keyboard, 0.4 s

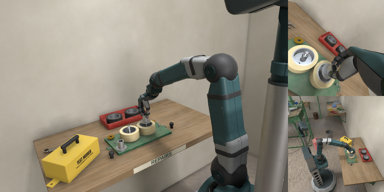R -27 467 1020, 0 100 0, -52 0 86, 22, tips 16 28 124, 24 64 125, 6 65 125. Base. Camera 1434, -2 34 94, 100 7 0

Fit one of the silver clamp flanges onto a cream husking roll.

> d1 f11 x15
